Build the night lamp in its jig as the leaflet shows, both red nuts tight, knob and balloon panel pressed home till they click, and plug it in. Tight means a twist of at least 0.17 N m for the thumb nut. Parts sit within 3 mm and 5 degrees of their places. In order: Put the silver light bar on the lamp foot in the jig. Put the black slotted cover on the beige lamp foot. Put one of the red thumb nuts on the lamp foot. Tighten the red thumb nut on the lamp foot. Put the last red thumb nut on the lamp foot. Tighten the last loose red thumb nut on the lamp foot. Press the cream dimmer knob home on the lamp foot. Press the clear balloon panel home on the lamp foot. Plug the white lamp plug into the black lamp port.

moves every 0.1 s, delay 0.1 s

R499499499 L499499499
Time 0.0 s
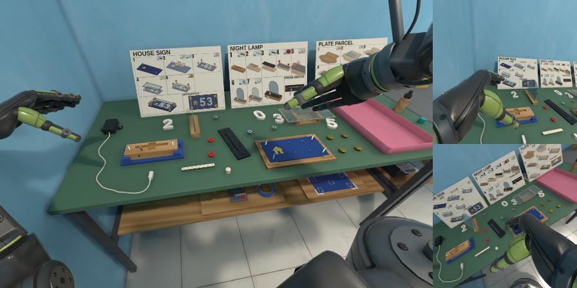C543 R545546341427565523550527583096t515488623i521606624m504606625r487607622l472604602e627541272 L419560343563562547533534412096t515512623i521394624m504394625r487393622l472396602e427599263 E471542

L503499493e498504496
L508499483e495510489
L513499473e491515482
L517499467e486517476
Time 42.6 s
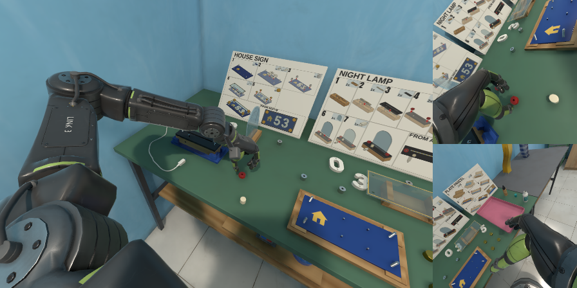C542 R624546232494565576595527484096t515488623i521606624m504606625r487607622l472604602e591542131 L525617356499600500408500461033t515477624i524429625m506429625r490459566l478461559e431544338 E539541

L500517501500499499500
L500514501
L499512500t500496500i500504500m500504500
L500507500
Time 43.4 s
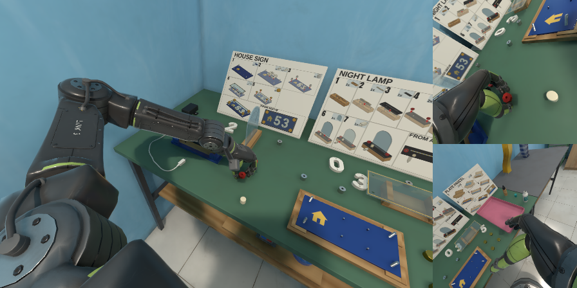C542 R624546232494565576595527484096t515488623i521606624m504606625r487607622l472604602e591542131 L525625357500600500408500460025t515474624i524435625m506434625r490459566l478461559e433548339 E539541

Lt500496500i500505500m500504500
Lt500495500i500505500m500504500
Lt501500500i500499500m500504500
Lt500496499i500502499m500501500
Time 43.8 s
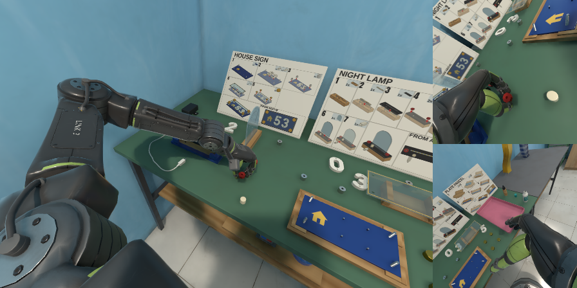C542 R624546232494565576595527484096t515488623i521606624m504606625r487607622l472604602e591542131 L525625357500600500409500459019t515472625i524439626m506438625r490459566l478461559e433548339 E539541

Lt501491498i499504499m500502499r500500499l501500499
L500498500t501489497i499506498m500503498r500500497l501500497
L500486501500499500500t501488497
L500474502500497500500i499506498m500505498r500500497e494489497
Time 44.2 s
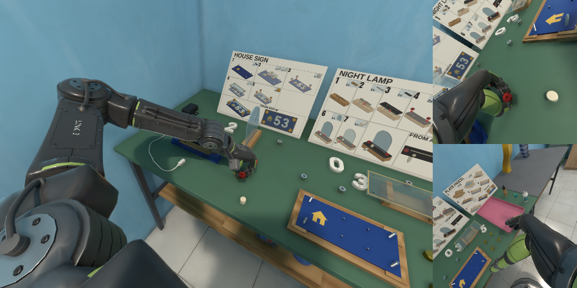C542 R624546232494565576595527484096t515488623i521606624m504606625r487607622l472604602e591542131 L525624356500600500409500459017t515471624i524439626m506438625r490460564l479461558e433548339 E539541

L497474503500491500500t501489497r500500497l501499497e496490497
L495481505500485500500i499507498
L494485507500482500500r500500497
L494487507500481501500t501489497r500499497l500500498
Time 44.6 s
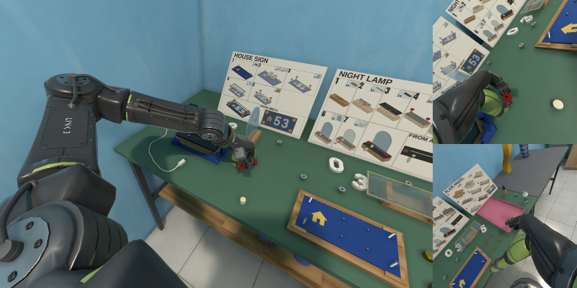C542 R624547232494565576595527484096t515488623i521606624m504606625r487607622l472604602e591542131 L524615358500600500417501444017t515471624i524439625m507438625r490460561l479460554e430545338 E539541

L495487507500481501500t501488497l500500498
L495487507500482500500i498507498r500499497l500500498
L495487507500482500500l500499498
L494488506500481500500m499506498r500499498
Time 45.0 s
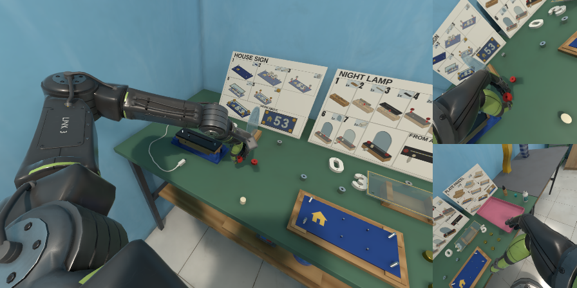C542 R624547232494565576595527484096t515488623i521606624m504606625r487607622l472604602e591542131 L521609361500600500436501423017t515471624i524439625m507439625r490459558l479460552e430544338 E539541

L494488507500481500500e507493502
L494489508500482501500e507491502
L493491509500482501500
L492493509500481500500
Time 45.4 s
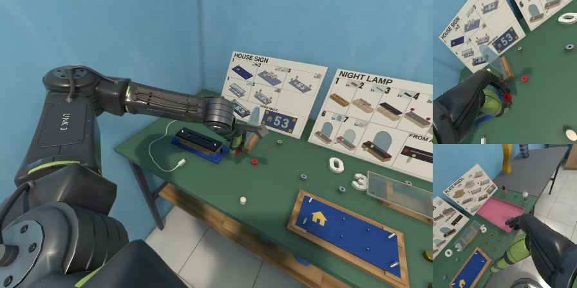C542 R624547232494565576595527484096t515488623i521606624m504606625r487607622l472604602e591542131 L518604364500600501461501408017t515471624i524439625m506439625r490458556l479459551e432541338 E539541

L492494509500481500500
L492496510500482501500
L491498511500482501500
L490499512500481500500
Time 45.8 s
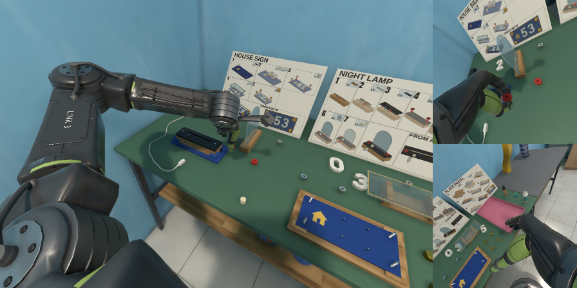C542 R624547232494565576595527484096t515488623i521606624m504606625r487607622l472604602e591542131 L515601369500600501489501401017t515471624i524439625m506439625r490458556l479459551e435540339 E539541

L491499511500482500500e507495502
L490499512500482500500
L490499512500481500500
L490500512500481500500
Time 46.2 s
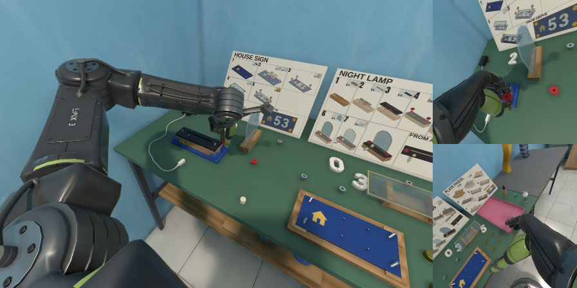C542 R624546232494565576595527484096t515488623i521606624m504606625r487607622l472604602e591542131 L510601374501600501518501402017t515471624i524439625m506439625r490458556l479459551e439539340 E539541

L490500512500482501500
L490500512500482501500
L490500512500481500500
L490500512500481500500
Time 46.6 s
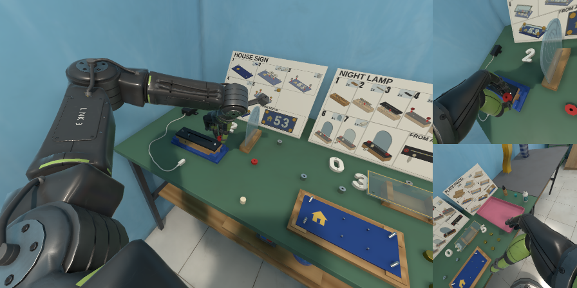C542 R624546232494565576595527484096t515488623i521606624m504606625r487607622l472604602e591542131 L505601379500600501545501411017t515471624i524439625m506439625r490458556l479459551e442539341 E539541

L490500511500482500500e509498502
L491502511500483500500
L493511508500487500500
L496519504500493500500
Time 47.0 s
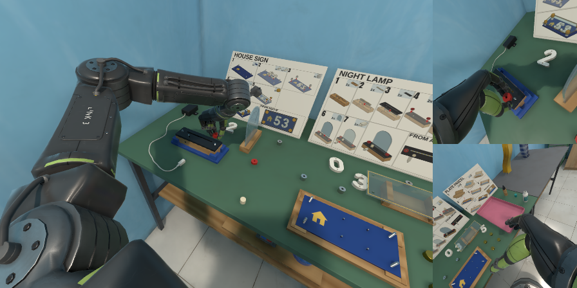C542 R624547232494565576595527484096t515488623i521606624m504606625r487607622l472604602e591542131 L501603384500600501567501426017t515471624i524439625m506439625r490458556l479459551e446539343 E539541

L498514502500497500500t500488497r499499499l500499500
L499505501
hold
hold
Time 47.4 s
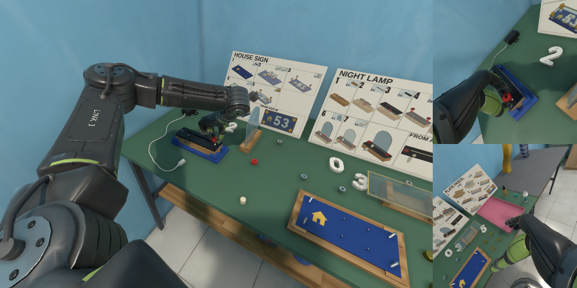C542 R624547232494565576595527484096t515488623i521606624m504606625r487607622l472604602e591542131 L500608384500600501570500429017t514471624i524439625m506439625r490457556l478458551e448542343 E539541

hold
hold
L500501501
L501504501
L501505501
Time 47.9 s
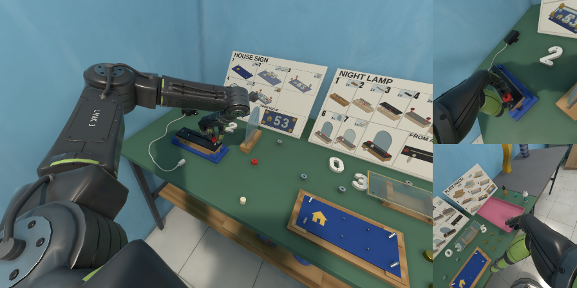C542 R624547232494565576595527484096t515488623i521606624m504606625r487607622l472604602e591542131 L501608385500600501570500429017t514471624i524439625m506439625r489457556l478458551e448542343 E539541

L500505501
L500505500
L500504500
L500502500
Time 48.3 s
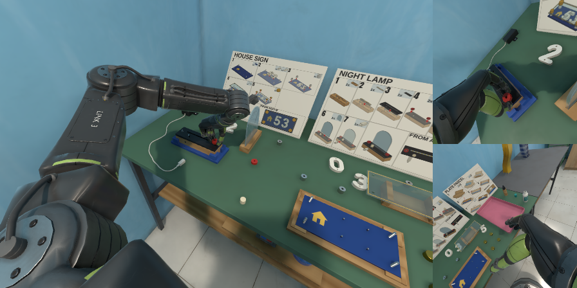C542 R624547232494565576595527484096t515488623i521606624m504606625r487607622l472604602e591542131 L501611385500600501570501429017t514471624i524439625m506439625r489457556l478458551e448543344 E539541

hold
hold
L500499500501513500500t502487496m500506497
L500499500501527500500e479498495
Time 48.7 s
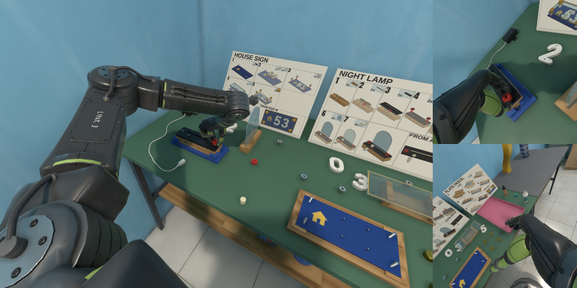C542 R624547232494565576595527484096t515488623i521606624m504606625r487607622l472604602e591542131 L501611385500600501568501427016t514471624i524440625m506439625r489457556l478458551e448544344 E539541

L499499501500539500500t502488497i499505498m500505497
L499498501500547500500t501490497m500504498
L499498500500550500500e457504483
L500498500500550500500t501488497
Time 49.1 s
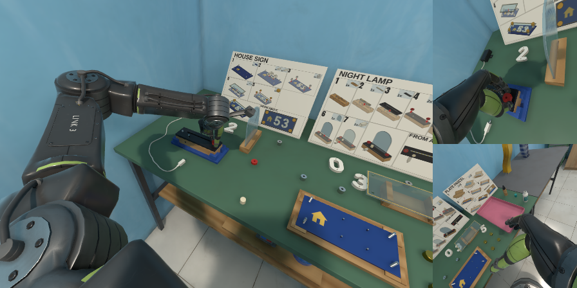C542 R624547232494565576595527485096t515488623i521606624m504606625r487607622l472604602e591542131 L501611385499600501513501401017t515471624i524440625m506439624r489457556l478458551e435544340 E539541

L500498501501547500500t501486496i499506498m500505498
L500498501501542499500i499507498
L500498501500538499500t500486496
L500498501500535500500
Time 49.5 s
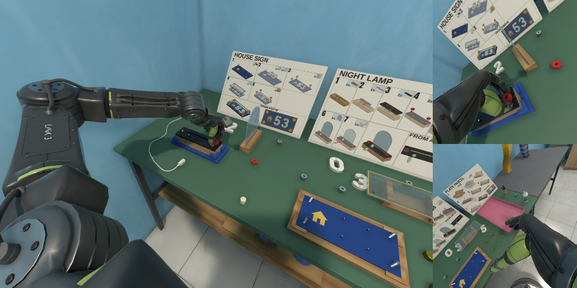C542 R624546232494565576595527485096t515488623i521606624m504606625r487607622l472604602e591542131 L501611385499600501447500415016t516471624i524439625m506439624r489457556l478458551e421547333 E539541

L500498501500534500500
L500498502500533500500
L500498502499533499500
L500498502499533499500
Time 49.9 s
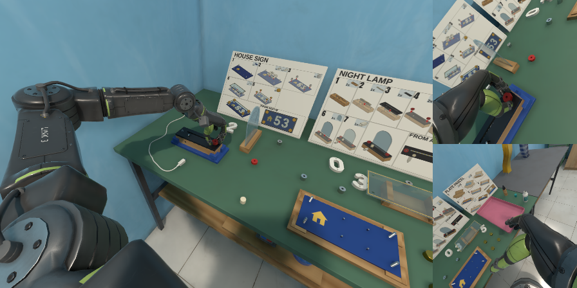C542 R624546232494565576595527485096t515488623i521606624m504606625r487607622l472604602e591542131 L501611385499600501412500453016t516471624i524439625m506439625r489457556l478458551e419548331 E539541

L500499502500534500500e512511509
Re501500501 L500499502500540500500t498487496e520517512
L500500501499545500500
L500500501499548500500
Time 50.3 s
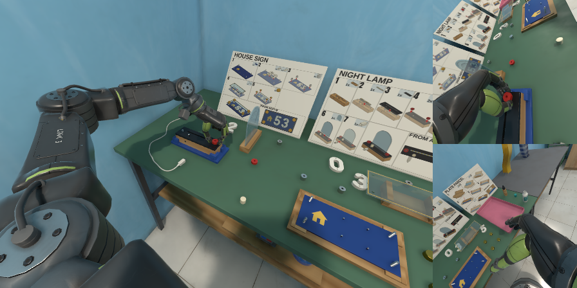C542 R624547232494565576595527484096t515488623i521606624m504606625r487607622l472604602e592542132 L501611385499600502400499508016t516470624i524439626m506439625r489457556l478458551e425553335 E539541

L500500501499549500500
L501499501499543500500
L501499500499533500500t498491498i498507498m500505498
L500499500500519500500t499497499i499502499m500502499
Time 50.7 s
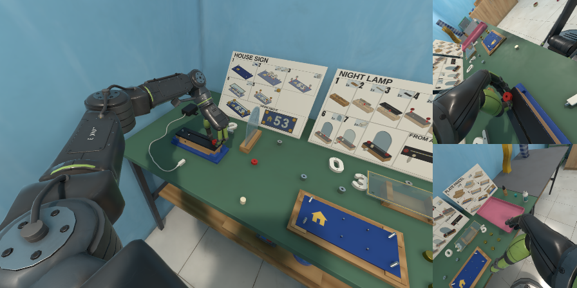C542 R624547232494565576595527484096t515488623i521606624m504606625r487607622l472604602e591542131 L501612385500600502427499569016t516469624i524438626m506439625r489457556l478458551e443556343 E539541

L500499500500507501500t500501500i500499500m500499500
L500499500499501501500t500503500i500497500m500497500
L500499500499499500500t500505500i500495500m500495500
Lt500509500i500491499m500491500r500502504l500502504
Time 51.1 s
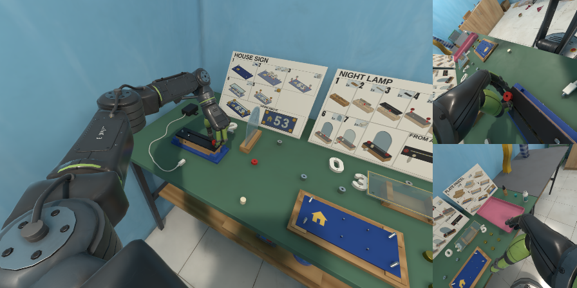C542 R624547232494565576595527484096t515488623i521606624m504606625r487607622l472604602e591542131 L501611385500600501435499576021t516471624i524435626m506436625r489457556l478458551e449556344 E539541

L501499500500500500500t499506500i499491499r500501504l500501503
Li500495500r500502507l501502506
L500499499500498501500i500499500m501499500l501500503
L499499499500487500500i500502500r500500504l500500503e484496497
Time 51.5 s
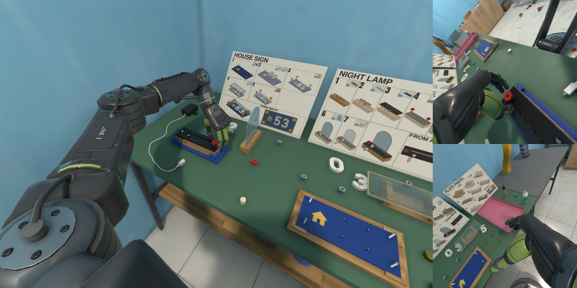C542 R624547232494565576595527484096t515488623i521606624m504606625r487607622l472604602e591542131 L501611385500600501435499576036t515478624i524426625m506428625r490459561l478460556e449556344 E539541

L499499500500474500500r500500502l500500502
L499499500500461500500r500500502
L499499500500453499500
L499498500500451499500r500500502l501500501
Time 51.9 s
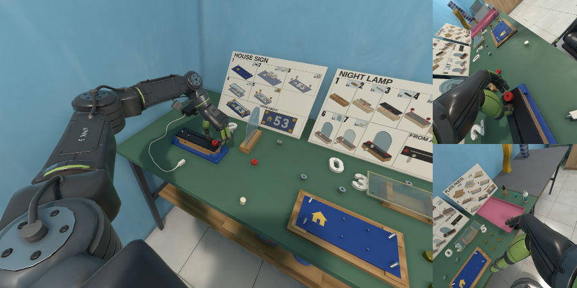C542 R624547232494565576595527484096t515488623i521606624m504606625r487607622l472604602e591542131 L501612385499600501412498547035t515478624i524428625m507428625r490459564l478460558e437555341 E539541

L499498499500452499500e463493482
L500498499500457499500
L501499499500462499500l500501501
L501500500500465500500
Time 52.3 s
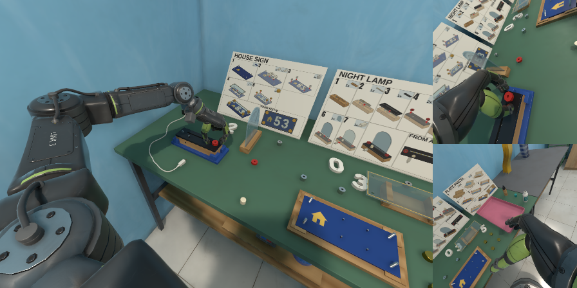C542 R624547232494565576595527484096t515488623i521606624m504606625r487607622l472604602e591542131 L501612385499600501404499472035t515478624i524428625m507428625r490459566l479460559e422553333 E539541

L500500500500465500500
L500500500500464499500
L501500500500464499500
L501499500500461500500
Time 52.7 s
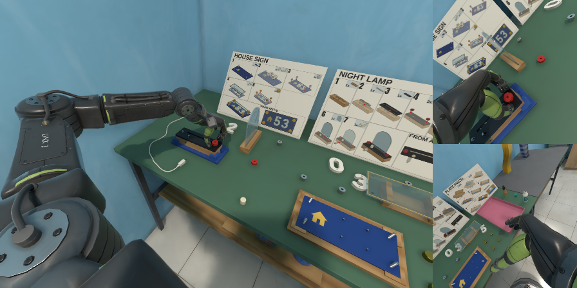C542 R624547232494565576595527484096t515488623i521606624m504606625r487607622l472604602e591542131 L501612385500600501432500427035t515478624i524428625m507428625r490460566l478461560e418553331 E539541

L501499500500457500500
L500500501500453500500e524499516
L500501501500450500500
L501500501500448500500e541498520
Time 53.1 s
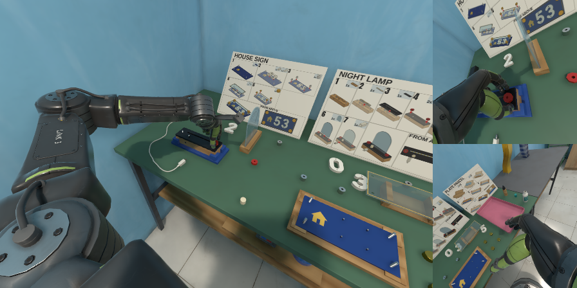C542 R624547232494565576595527484096t515488623i521606624m504606625r487607622l472604602e591542131 L501612385500600501492501400035t515478624i524428625m507428625r490460566l478461560e424553335 E539541

L501500500499448501500t500498500i500501500m500502500
L500500500499455501500t500497500
L500501499499463501500t500500501i500500501m500501500
L500500499499477501500t500498500i500501500m500501500e521500506
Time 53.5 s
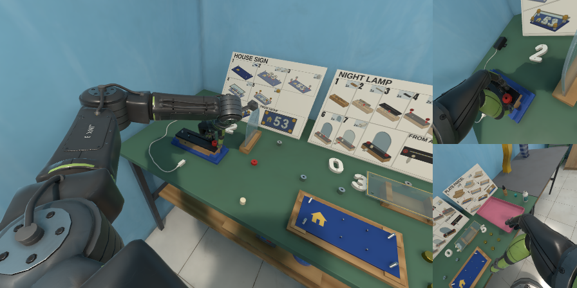C542 R624548232494565576595527484096t515488623i521606624m504606625r487607622l472604602e591542131 L501612385500600502559501420032t515477624i524429625m507430625r490460566l478461560e441554342 E539541

L499500499499491501500t500499500
Lt500499500
L500499500500500500500
Lt500498500i500501500m500502500
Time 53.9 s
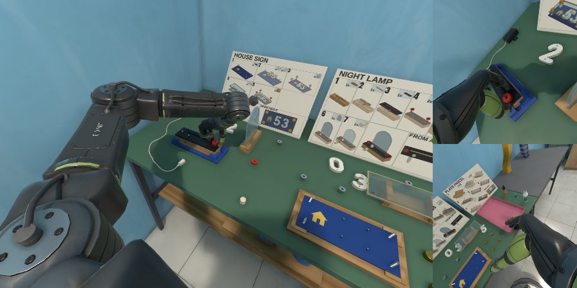C542 R624547232494565576595527484096t515488623i521606624m504606625r487607622l472604602e591542131 L501611385500600501570501429031t515476624i524430625m507430625r490460566l478461560e447553344 E539541

L500500500500499500500t500495500i500504500m500505500
Lt500495500
L499500499500498500500t500495500i500504500m500505500
Lt500495500i500504500m500505500
L500499500t500501500i500504500m500505500
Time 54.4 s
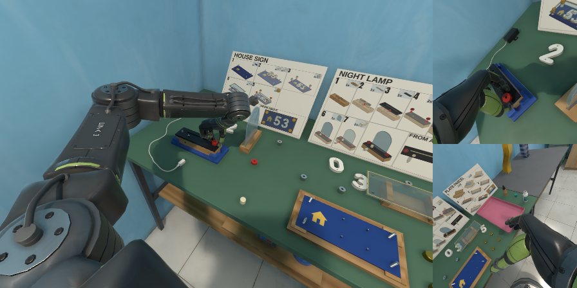C542 R624547232494565576595527484096t515488623i521606624m504606625r487607622l472604602e591542131 L501611385500600501572501430022t515472625i524434625m507435625r490460566l478461560e447553344 E539541

Li500504501m499500500
Li500504500m500500499
Li500505500
L500500500500510500500t500498500i500503500m500501500
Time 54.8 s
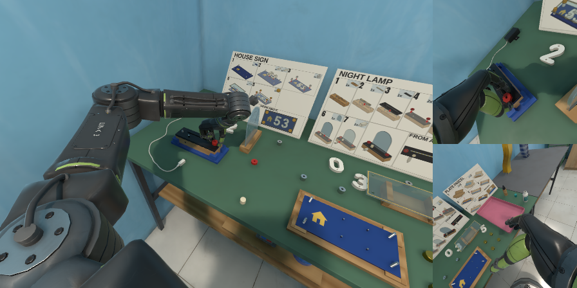C542 R624547232494565576595527484096t515488623i521606624m504606625r487607622l472604602e591542131 L501611385500600501572501431021t515473625i524438626m506436626r490460566l478461560e447553344 E539541

L500499500500523500500t500493499i499503499m500503499r500500499l501500499
L499499500500535500500t500491498i499503499m500504499r500500497l501500497
L499499500500545500500e460497488
L498499500500550500500t500491498i500504499m500504499r500500497
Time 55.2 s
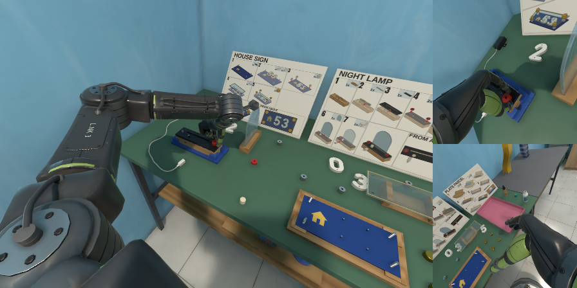C542 R624547232494565576595527484096t515488623i521606624m504606625r487607622l472604602e591542131 L501612385499600501547501412018t516471625i523440625m506438625r490460565l479461559e440553342 E539541

L498499500500552499500t499491497i499505498r500500497l501499497
L499498500500549499500t499489497m499505498
L499498501501545500500t499488497i499506498r500500497
L498498501501542500500t499486496i499507498m500506498r500499497l500500498
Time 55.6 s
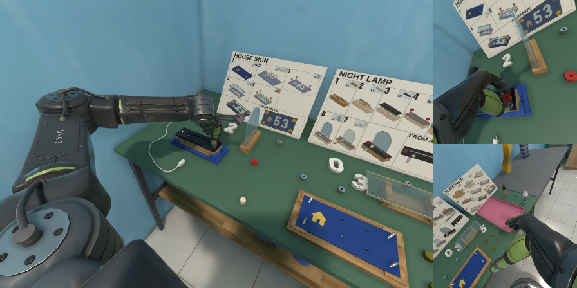C542 R624547232494565576595527485096t515488623i521606624m504606625r487607622l472604602e591542131 L501612384499600500473500404016t517471624i524440625m506438625r490460562l479460555e423553334 E539541

L498499501500539499500l500500498
L499499502500536499500t498487496r500499497l500500498
L499498502500534500500m499506497l500499498
L499498502500534500500
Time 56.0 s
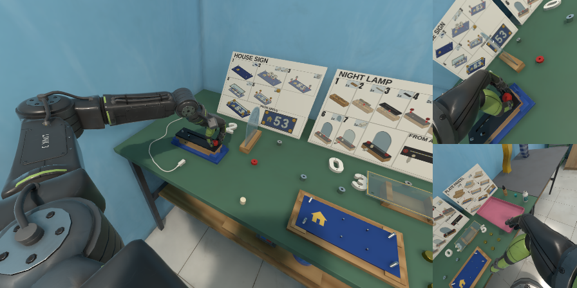C542 R624547232494565576595527484096t515488623i521606624m504606625r487607622l472604602e591542131 L501612384499600501423500436016t517470624i524440626m507438625r490459559l479460553e418553331 E539541

Re500501500 L499499503500535499500t497487496r500499498e510499507
Re500501500 L499498503500538499500e516504510
L499498503500542500500r500499499l500499499e524513513
L499500502500546500500
